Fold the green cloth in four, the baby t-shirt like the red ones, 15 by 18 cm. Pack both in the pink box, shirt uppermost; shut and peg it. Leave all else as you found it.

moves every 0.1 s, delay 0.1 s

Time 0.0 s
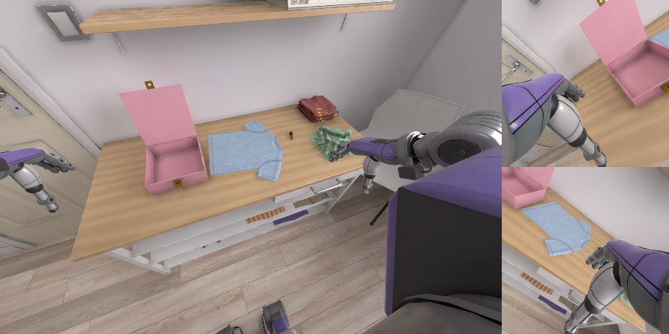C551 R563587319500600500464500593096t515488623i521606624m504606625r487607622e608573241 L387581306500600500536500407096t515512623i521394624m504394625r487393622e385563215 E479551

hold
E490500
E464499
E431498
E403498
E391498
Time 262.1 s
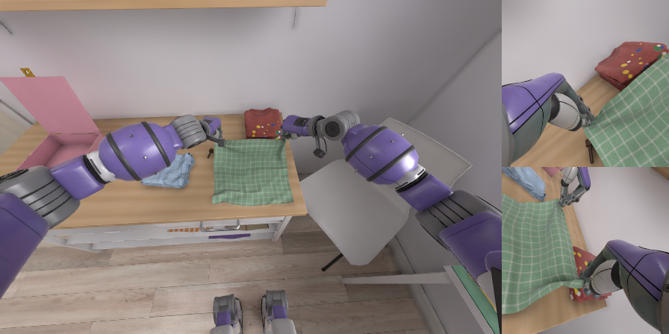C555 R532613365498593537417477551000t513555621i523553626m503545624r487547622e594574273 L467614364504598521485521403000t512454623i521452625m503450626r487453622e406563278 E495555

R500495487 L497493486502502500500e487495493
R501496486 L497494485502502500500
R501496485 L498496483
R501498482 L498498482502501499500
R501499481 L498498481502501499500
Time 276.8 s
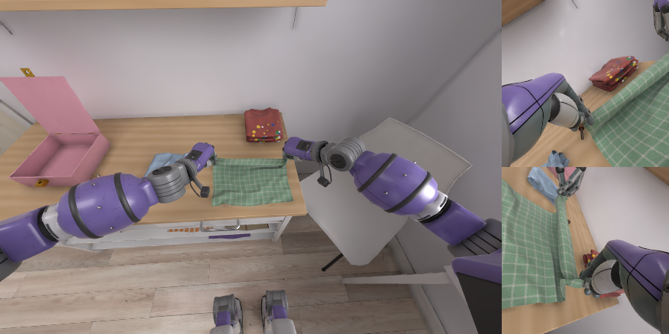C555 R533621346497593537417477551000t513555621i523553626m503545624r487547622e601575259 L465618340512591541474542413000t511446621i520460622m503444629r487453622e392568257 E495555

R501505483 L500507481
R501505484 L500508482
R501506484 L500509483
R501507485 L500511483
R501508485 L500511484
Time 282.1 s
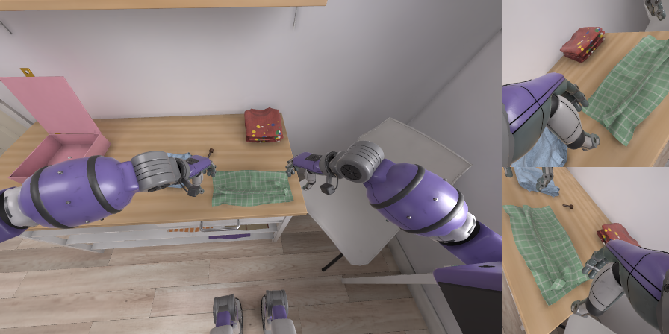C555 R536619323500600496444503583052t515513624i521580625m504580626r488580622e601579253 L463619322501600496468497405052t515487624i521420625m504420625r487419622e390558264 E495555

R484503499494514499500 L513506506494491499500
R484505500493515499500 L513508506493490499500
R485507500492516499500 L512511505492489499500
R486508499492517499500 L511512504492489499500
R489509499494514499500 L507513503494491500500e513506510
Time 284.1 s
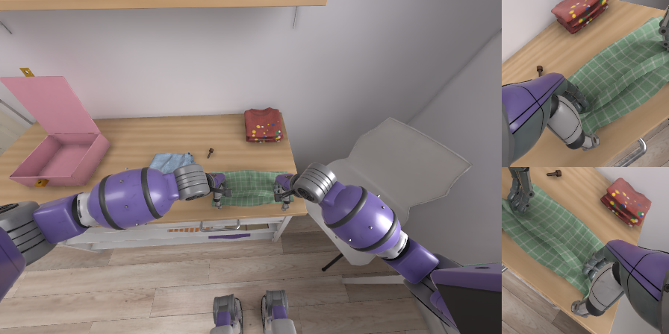C555 R524634311498598478480521596052t515513624i521580625m504580626r488580622e587591248 L472635314505598479492479402052t515487624i521420625m504420625r487419622e400569267 E495555

R501502490 L501501487
R502501490 L500500487
R502501489 L500500486
R502501489 L500500486
R502501489 L500500487
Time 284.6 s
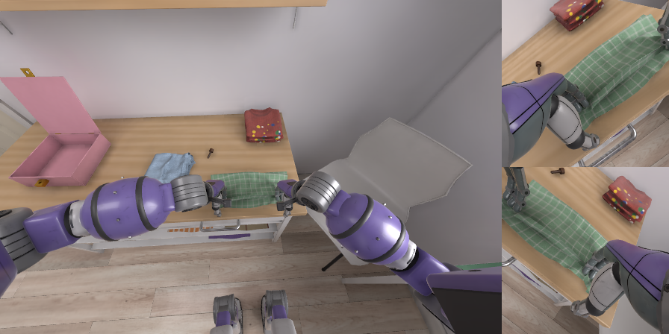C555 R525634306498598478480521596052t515513624i521580625m504580626r488580622e589591244 L472635307505598479492479402052t515487624i521420625m504420625r487419622e398570264 E495555

R502499490 L500499489
R501496492 L501496491
R500493494e505497500 L500493494
R500488496 L500489496
R501485498 L500486498500501500500
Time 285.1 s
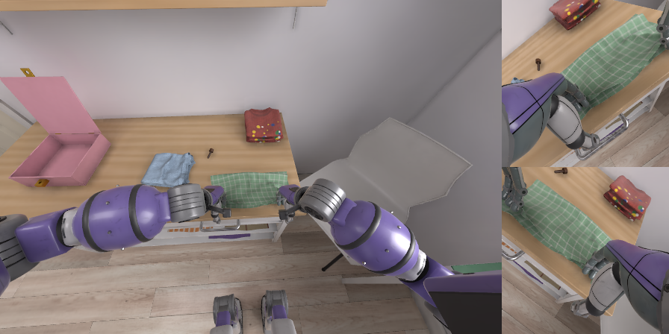C555 R525632302498598478480521596052t515513624i521580625m504580626r488580622e591590243 L472633302505598479492479402052t515487624i521420625m504420625r487419622e397570262 E495555

R503487503502494501500 L498486501502506500500
R506491508504488501500 L495490504504511500500
R508492511505486501500 L493492505505515499500e487484497
R508492511505486501500 L493492505505515499500
R508492511505485501500 L492491505505515500500
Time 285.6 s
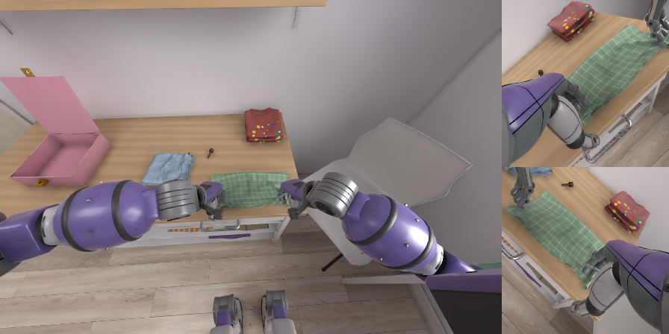C555 R528627305499599483465515592052t515513624i521580625m504580626r488580622e598584245 L470627303503599484476485404052t515487624i521420625m504420625r487419622e392564261 E495555

R508492511505485501500 L493492505505515500500
R508492512505485501500 L493492505505515499500
R508492512505485502500 L493492506505515499500
R508492511505485502500 L492491506505515499500
R508493510505485501500 L492492506505514500500
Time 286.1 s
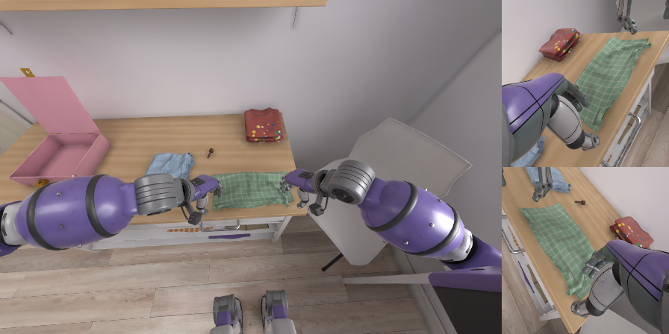C555 R532622311501600493441506580052t515513624i521580625m504580626r488580622e605575248 L467623306500600493451494413052t515487624i521420625m504420625r487419622e386557258 E495555

R508493511505485501500 L492492505505514500500
R507493511505486501500 L493492505505514499500
R505496507503492501500 L495495503503509499500
hold
hold
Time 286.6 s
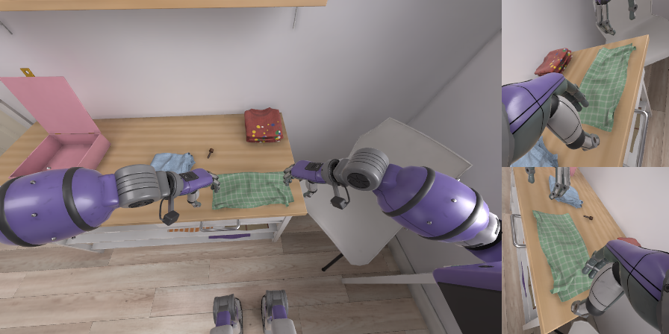C555 R535619316500600500425500566052t515513624i521580625m504580626r488580622e609569251 L463619309500600501434501425052t515487624i521420625m504420625r487419622e383552256 E495555

hold
hold
hold
L500501499
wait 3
R497500507500496500500t500501500i500499500m500499500r500499500 L504500501500504500500t500499500i500501500m500501500r500501500
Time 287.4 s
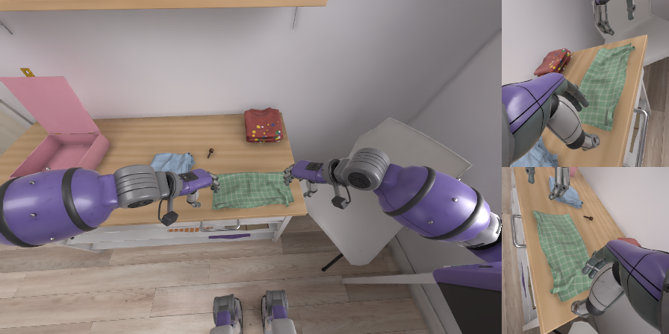C555 R535619316500600500425500566052t515513624i521580625m504580626r488580622e609569251 L463619309500600500434500425052t515487624i521420625m504420625r487419622e383552256 E495555

R493500513500492500500 L509500502500507500500
R491500518500491500500 L512500504500509500500
R491500518500491500500 L513500504500509500500
R490500518500490500500 L514500503500510500500
R489500517500489500500 L515501503500511500500e508497517
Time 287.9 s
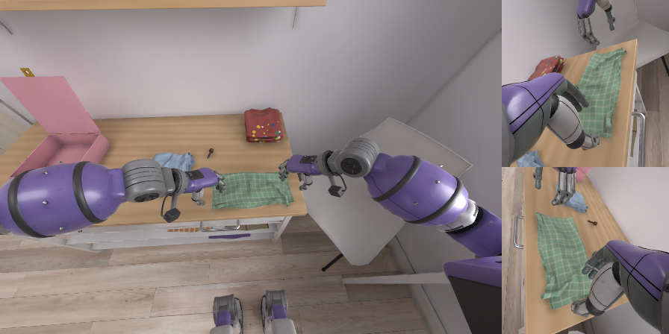C555 R532620323500600500417500556050t515514624i521579625m504579626r488580622e604572259 L468620310500600500425500434051t515486624i521421625m504420625r487420622e386552261 E495555

R488501519500489500500 L515502503500511500500
R486502519500488500500 L516501504500512500500
R484502518500487500500 L517502504500513500500
R483503516500486500500 L519502504500514500500
R482503515500486500500 L520503503500515500500
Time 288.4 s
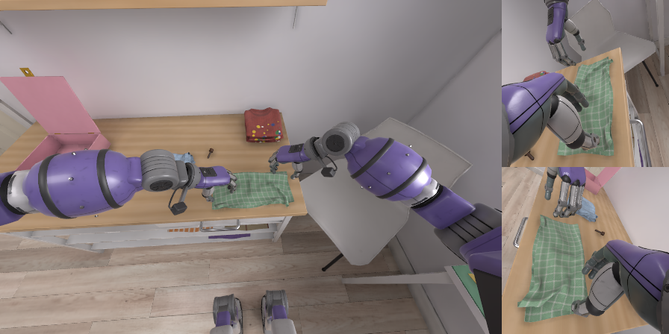C555 R525620332500600500407500536050t515514624i521579625m504579626r488580622e594575271 L477620312500600500412500453051t515486624i521421625m504420625r487420622e392551271 E495555

R481503513500486500500 L520503503500515500500
R479503510501486501500 L521504503500514499500
R477504508501487501500 L522504504500513499500
R475505506500489501500 L523505503500511499500
R472506505500490501500 L523506503500510499500
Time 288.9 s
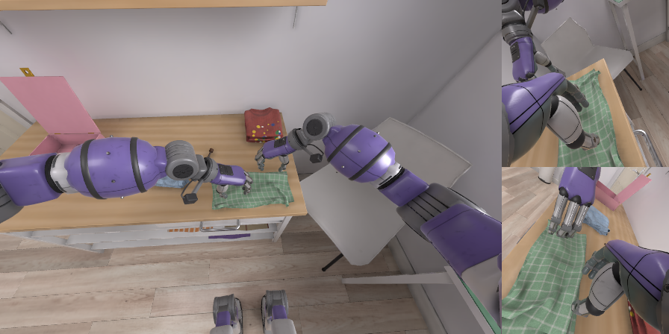C555 R514622338499600500401499512050t515514624i521579625m504579626r488580622e582577281 L488622313501600500403501476051t515486624i521421625m504420625r487420622e401552280 E495555

R472507503500491502500 L522507503500508498500
R474508502500492502500 L520508502500508498500e518504512
R479509501501493501500 L516509501501508498500
R486511501501493501500 L511510502501507499500
R491513500 L507513501
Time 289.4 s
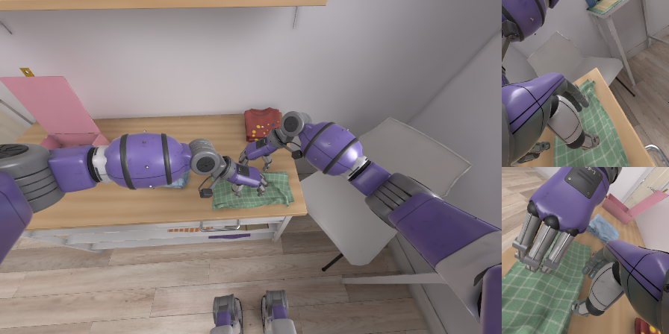C555 R501627339497600500400497496050t515514624i521579625m504579626r488580622e571578286 L498626314504600500400504492051t515486624i521421625m504420625r487420622e410555286 E495555

R495515500 L505516500
R497517499 L503518500
R499518500500500500500 L501518500
R499517500 L500517500
R500515500 L500514500
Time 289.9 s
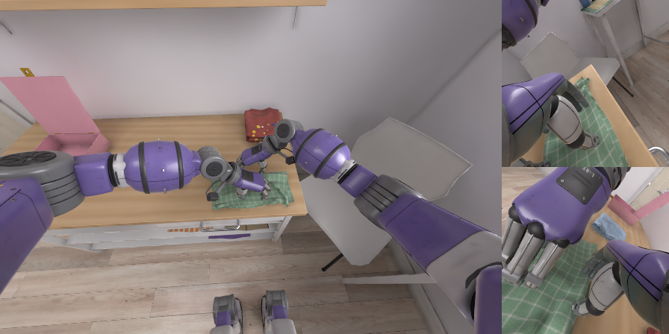C555 R499635340496600500400496494050t515514624i521579625m504579626r488580622e567580286 L500635314504600500400504494051t515486624i521421625m504420625r487420622e413560285 E495555

R500509500 L500509500
hold
hold
hold
Rt500505500i500495500m500494499r500495500 Lt500495500i500505500m500505500r500505500
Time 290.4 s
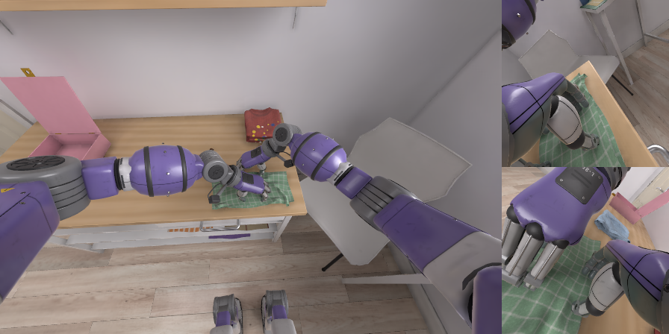C555 R498637340497600500400497494050t515514624i521579625m504579626r488580622e566581286 L500637315503600501400503493051t515487624i521421625m504421625r487420622e414561286 E495555

hold
R501504500i500495500m500495500r500495500 Li500505500m500505500r500505500
Ri500495500m500496500r500495500 Li500505500m500505500r500505500
Rt500504500i500495500m500496500r500494500 Lt500495500i500505500m500505500r500506500
Rt500504500i500495500m500495500r500494500 Lt500499500i500505500m500505500r500506500
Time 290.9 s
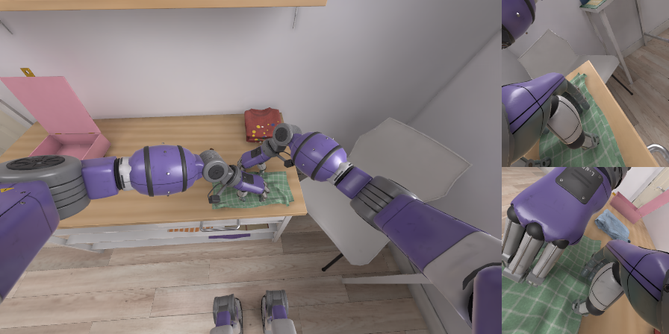C555 R499637340497600500400497494041t515516624i521572625m504572625r488572622e566581286 L500637315503600501400503493043t515486624i521428626m504428625r487427622e414561286 E495555

Rt500505500i500495500m500496500r500494500 Li500505500m500505500r500506500
Ri500495500m500496500r500494500 Li500506500m500505500r500506500
Rt500505500i500495500m500495500r500494500 Li500506500m500505500r500506500
Rt500505500i500495500r500494500 Li500506500m500505500r500506500
Rt500506500i500495500m500495500r500494500 Li500506500m500505500r500506500
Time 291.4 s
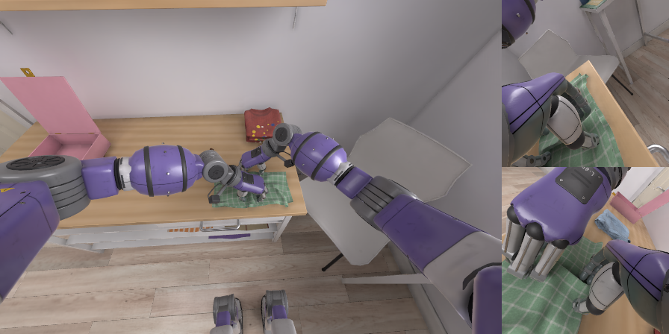C555 R499637340497600500400497494032t515518624i521565625m504565625r488563622e566581286 L500637315503600501400503493036t515486624i521436626m504435625r487437622e414561286 E495555

Ri500495500m500495500r500494500 Li500506500m500505500r500506500
Rt500506500i500495500m500495500r500494500 Li500506500m500505500r500506500
Rt500506500i500494500m500495500r500494500 Li500507500m500505500r500506500
Rt500507500i500494500m500495500r500494500 Li500507500m500505500r500506500
Rt500507500i500494500m500495500r500494499 Lt500499500i500508499m500505500r500506500
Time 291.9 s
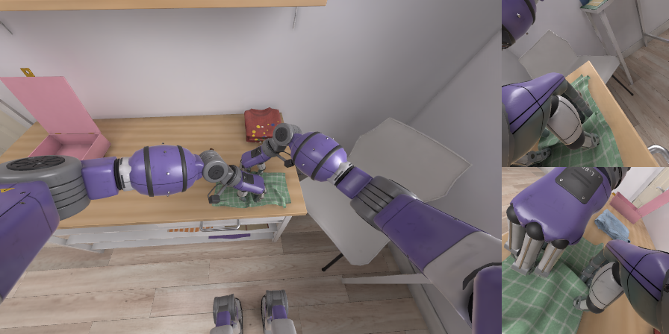C555 R499637340497600500400497494020t515522624i521557626m504557625r488554622e566581286 L500637315504600501400504493028t515486624i521444626m504443626r487446622e414561286 E495555

Rt500507500i500494500m500495500r500494499 Li500508498m500506500r500506499
Rt500508500i500493499m500495500 Li500507498m500506500
Rt500508500i500493498m500495500 Lm500506500
Rt500503500m500494500 Lt501487500i499503499m500502499r500501500
Rt501512497i499494498m500497498 Lt502469494i498512494m501506496
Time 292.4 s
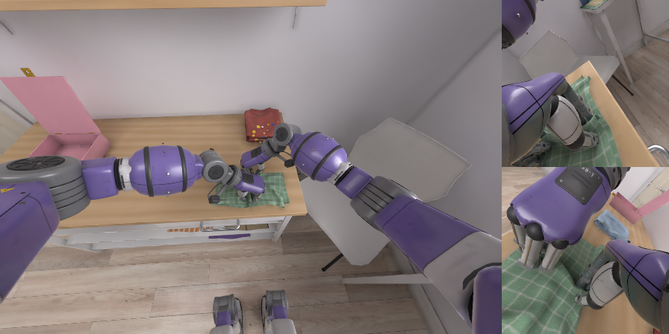C555 R498637340497600500400497494005t514529625i521548625m504550626r488547621e566581286 L500637315504600501400504493017t515485624i521453624m504452625r487453621e414561286 E495555

Rt503528490i498486494m500493496 Lt504455485i497521489m501510494
Rt505541481i497479489m501490494 Lt505458482i497520488m501513494
Rt506541478i497476486m501489493 Lt505461482
Rt506541478m502489494 Lt505461482
Rt506541478 Lt505460481
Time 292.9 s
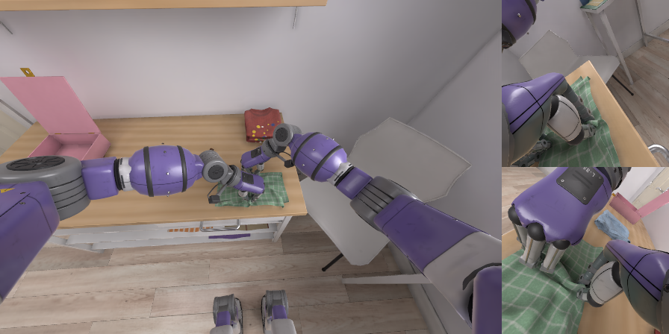C555 R498637340496600500400496494000t515535624i521547625m504547624r488547621e566581286 L500637315504600501400504494000t515471623i521457623m505456624r487453622e414561285 E495555

Lt506459481
Rm501488494
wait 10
R501500500 L500500499
R501495500 L500496499
R501491500m501488493 L500491500
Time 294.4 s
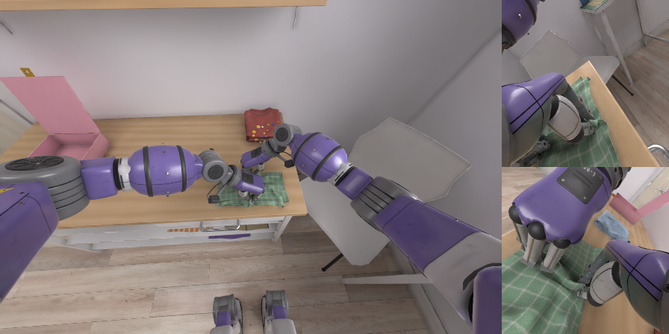C555 R498636339496600500400496494000t515536624i521548625m504547625r488547621e567581285 L500636315504600501400504494000t514468623i521456624m505455625r487453621e413560285 E495555

R500488501t506541478 L500487499m501511493
R500485501 L500485500e496490503
R500484500 L500485499e496489503
R500484500t506541477 L500484500
R500484500 L500484499
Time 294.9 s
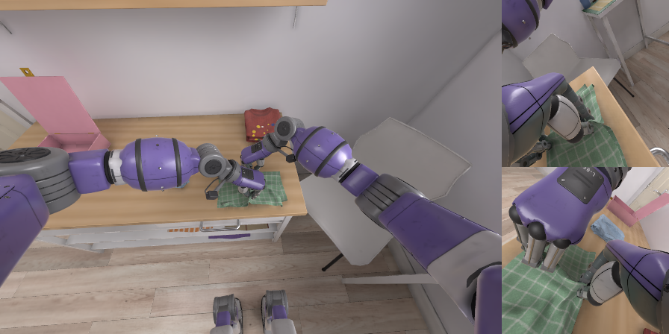C555 R498629339496600500400496494000t515536624i521549625m504547625r488547621e569579286 L500629315504600501400504494000t513468623i521456624m504455625r487453621e411556286 E495555

R500485500 L500485500
R501487501 L500487500
R500489501 L500489500
R500491500 L500491500
R500494500 L500494499
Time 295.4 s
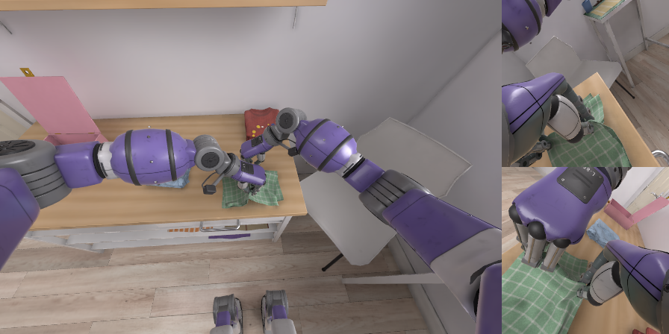C555 R499622339496600500400496494000t515536624i521549625m504547625r488547621e570577287 L500622315504600501400504494000t513468623i521456624m504455625r487453621e410553287 E495555

hold
hold
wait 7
R500499500 L500499500
R500494500 L500494500
R500489500 L500489500
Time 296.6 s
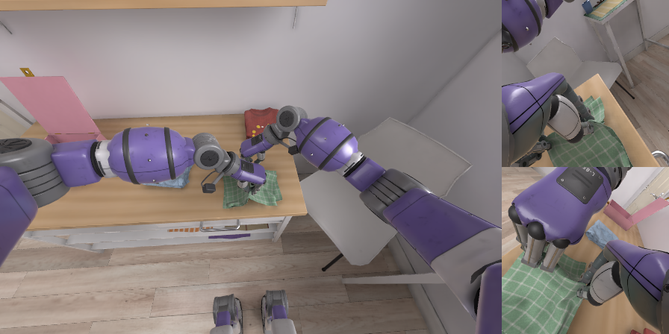C555 R498621339496600500400496494000t515536624i521549625m504547625r488547621e571577288 L500621315504600500400504494000t513468623i521456624m504455625r487453621e410552287 E495555

R500485501 L500485500
R501483501 L500483500
R501483501 L500482500
R501482500 L501482500e498488503
R501480500 L501481500
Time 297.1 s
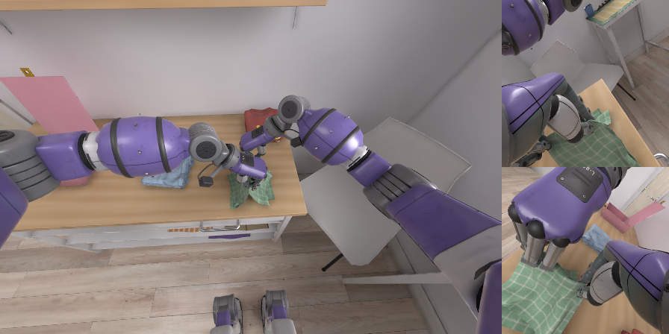C555 R499612339496600500400496494000t515536624i521549625m504547625r488547621e572574289 L500612315504600501400504494000t513468623i521456624m504455625r487453621e408548288 E495555

R501479501e505490506 L501479500
R502478501501500500500 L501478501
R503478501503500500500 L502478501501500500500
R504479502504500499500 L504479503502500501500
R505479505506500499500 L506479505502500501500
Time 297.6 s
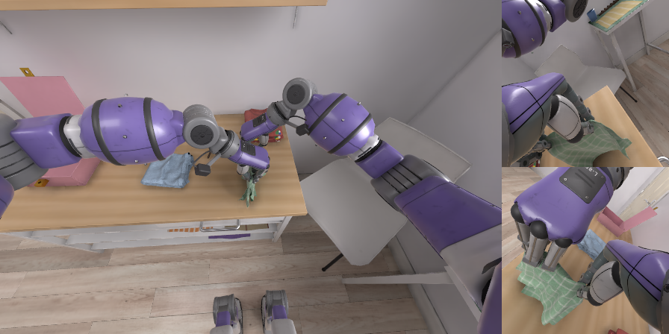C555 R500601340497600504400497494000t515536624i521549625m504547625r488547621e575570292 L501601315503600502400503494000t513468623i521456624m504455625r487453621e408542289 E495555

R506480508507500499500 L508480507502500501500
R508482508507500500500 L508481508502500501500
R509483509506500500500 L509483509502500502500
R509484510506500499500 L509484510502500502500e510487508
R508487510505500499500 L509486510502500501500e510488507
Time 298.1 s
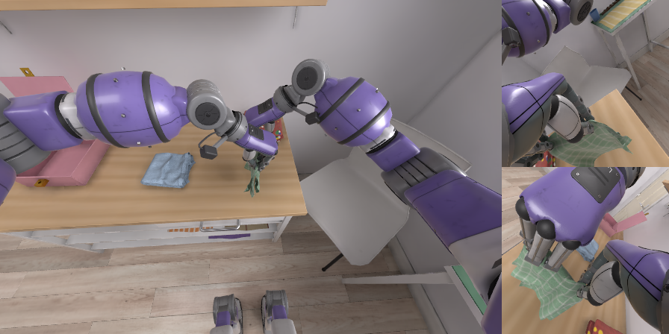C555 R504591345498599515400499494000t515536624i521549625m504547625r488547621e578566293 L506592320501600506400501494000t513468623i521456624m504455625r487453621e412536293 E495555

R508488510505500499500 L508487509502500501500
R508489510504500500500 L508489509502500501500
R508490509504500500500 L508490508
L505494505501500500500
R502499502
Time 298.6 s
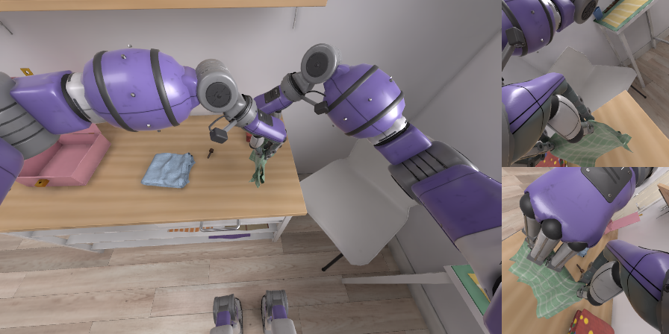C555 R508586349498598522400500494000t515536624i521549625m504547625r488547621e580563293 L509586324500600508400500494000t513468623i521456624m504455625r487453621e416533295 E495555

hold
hold
hold
hold
hold
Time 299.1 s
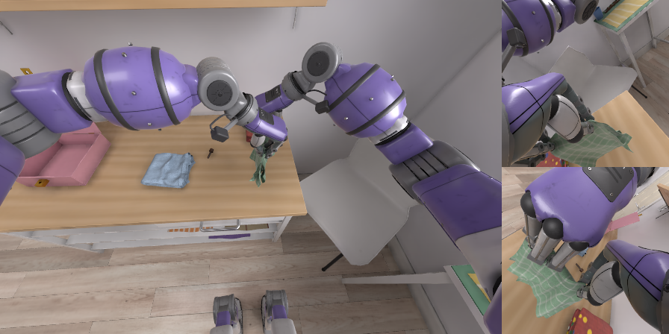C555 R508586349498597522400500494000t515536624i521549625m504547625r488547621e580563293 L509586325500600509400500494000t513468623i521456624m504455625r487453621e416533295 E495555

hold
B500502500
Lt507462481 B501504500
B501506500
B501509500
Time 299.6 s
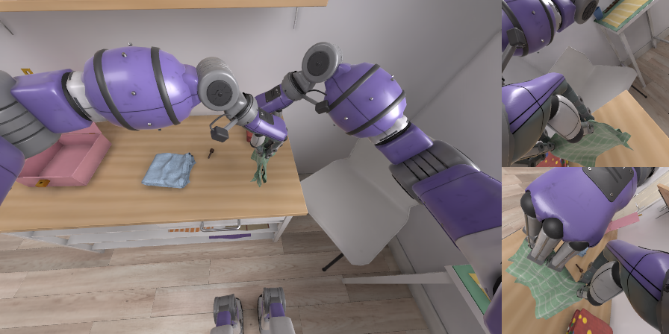C555 R508586349498597522400500494000t515536624i521549625m504547625r488547621e580563293 L509586325500600509400500494000t513468623i521456624m504454625r487453621e416533295 E495555

B502511500
R499500500 B502513500
B503516500
B503518500
B503520500
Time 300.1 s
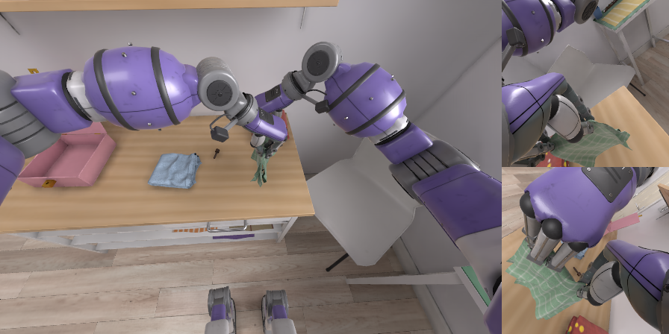C555 R508586349498597522400500494000t515537624i521549625m504547625r488547621e580563294 L509586325500600509400500494000t513468623i521456624m504454625r487453621e416533295 E495555

B503522500
B504524499
B505526499
B505528500
B505529500
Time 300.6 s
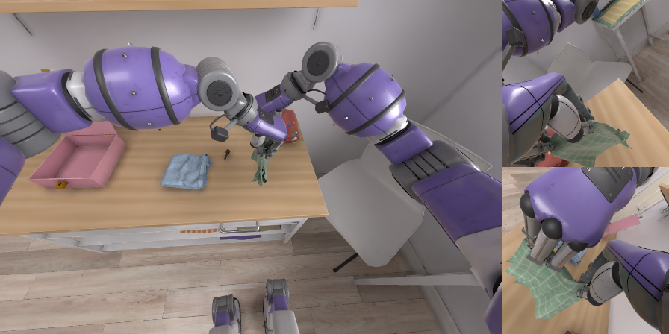C555 R508586349498597522400500494000t515537624i521549625m504547625r488547621e580563293 L509586325500600509400500494000t513468623i521455624m504454625r487453621e416533295 E495555

B505531500
R500501500 B505532499
B505534500
B505535500
B506536500
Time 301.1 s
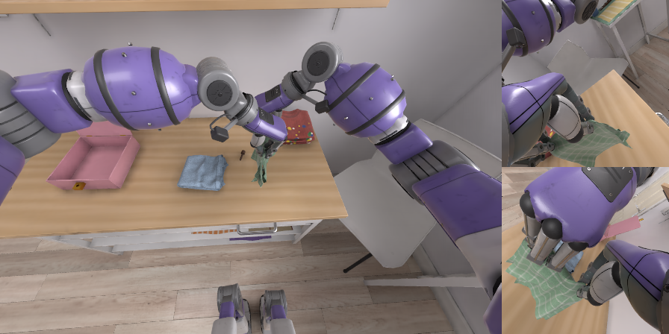C555 R508586349498597522400500494000t515537624i521549625m504547625r488547621e580563293 L509586325500600509400500494000t513468623i521456624m504454625r487453621e416533295 E495555

B507538499
B507538499
B506539500
B506541500
B507542500
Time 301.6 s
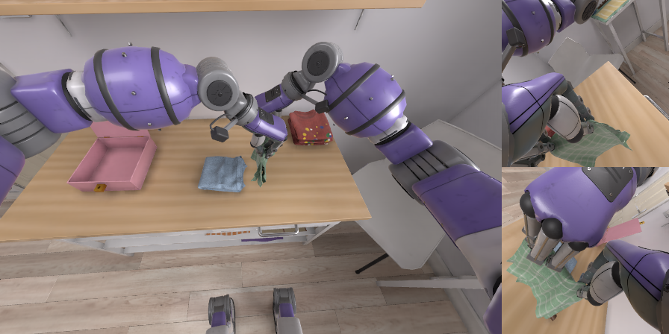C555 R508586349498597522400500494000t515537624i521549625m504547625r488547621e579563294 L509586325500600509400500494000t513468623i521456624m504454625r487453621e416533295 E495555

B507542499
B507542499
B507543499
B507543500
B507543500
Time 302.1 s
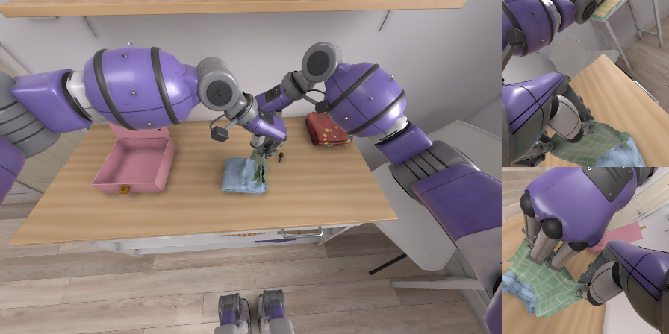C555 R508586349498597522400500494000t515537624i521549625m504547625r488547621e580563294 L509586325500600509400500494000t513468623i521455624m504454625r487453621e416533296 E495555

B507542500
B507541500
B506541500
B506541499
B506540499
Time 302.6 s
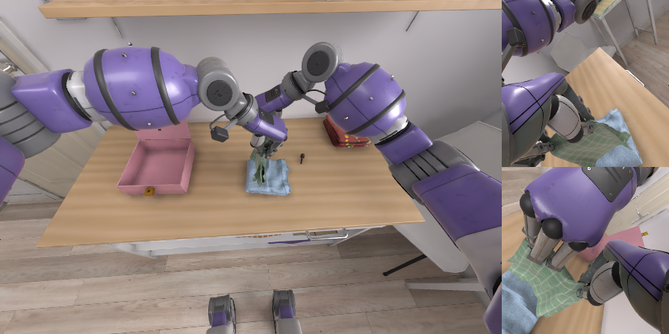C555 R508586349498597522400500494000t515537624i521549625m504547625r488547621e580563293 L509586325500600509400500494000t513468623i521455624m504454625r487453621e417533295 E495555

B507540500
B507538500
B506537500
B506536499
B505534499
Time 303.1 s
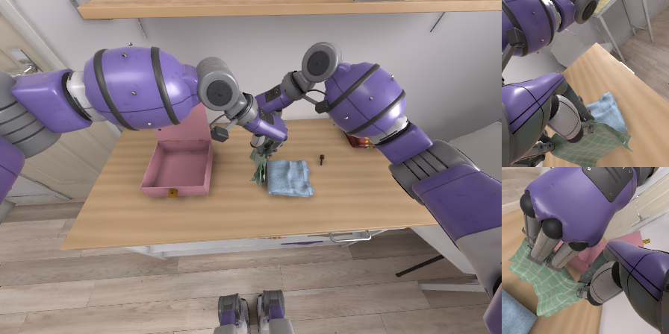C555 R508586349498597522400500494000t515537624i521549625m504547625r488547621e580563293 L509586325500600509400500494000t513468623i521455624m504454625r487453621e416533295 E495555

B505534500
B505533500
B505531500
B505528500
B505527500
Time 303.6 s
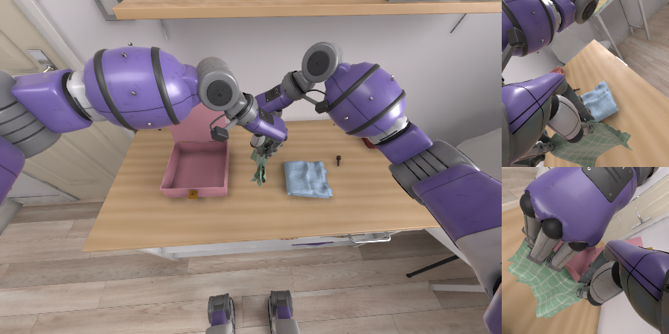C555 R508586349498597522400500494000t515537624i521549625m504547625r488547621e580563293 L509586325500600509400500494000t513468623i521455624m504454625r487453621e417533295 E495555

B504525499
B504523499
B503521500
B503519500
B503517500
